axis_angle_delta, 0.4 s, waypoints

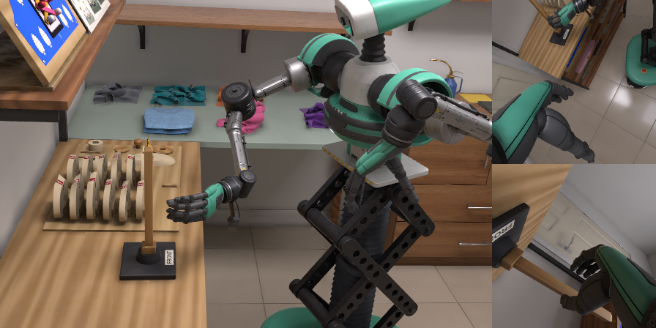R 621 43 161, 95 -32 0, 32 95 -2, 46, tips 15 16 125, 20 77 125, 4 78 126, -12 78 122, -27 79 110. L 338 494 362, -23 27 -93, -60 72 36, 96, tips 15 12 123, 21 -106 124, 4 -106 125, -13 -107 122, -28 -104 102. Base. Camera 1077 1336 910, -41 -81 -41, -90 43 6

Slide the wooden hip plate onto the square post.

right position: -1.9 0.5 0.1; rotation: 0.85 -0.41 -0.32 1.6; gripper: 4.6; thumb: 0.0 0.0 0.0; index: 0.0 0.0 0.0; middle: 0.0 0.0 0.0; ring: 0.0 0.0 0.0; little: 0.0 0.0 0.0
left position: 0.0 0.0 0.0
base: 0.0 0.0 0.0
